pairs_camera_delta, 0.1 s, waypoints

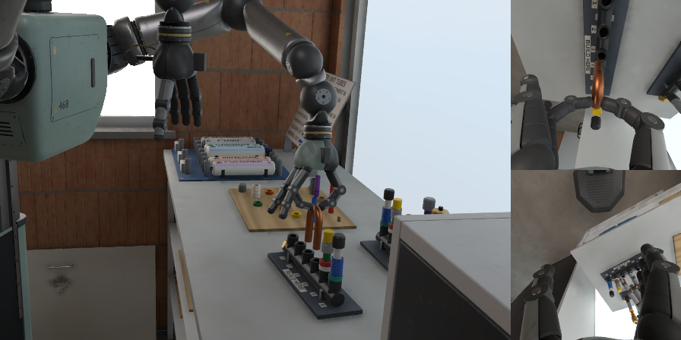R -149 -84 1074, -4 96 27, 20 -25 95, 126, tips 0 -75 145, 23 74 147, 0 74 147, -23 74 147. L 125 83 1225, -3 100 6, 96 1 29, 9, tips 0 15 130, 23 -89 140, 0 -11 131, -23 -78 145. Base. Camera 573, 4 -96 -27

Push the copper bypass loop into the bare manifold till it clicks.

R: position x=+0 y=+0 z=+0 rotation rx=+0.0 ry=+0.0 rz=-0.1 | L: position x=+0 y=+4 z=+1 rotation rx=+0.2 ry=-0.6 rz=-0.2 grip=-9 thumb thumb_x=+0 thumb_y=-21 thumb_z=-15 index index_x=+0 index_y=+0 index_z=+0 middle middle_x=+0 middle_y=+31 middle_z=-26 ring ring_x=+0 ring_y=+0 ring_z=+0 | base forward=+0 left=+0 turn_left=+0.0
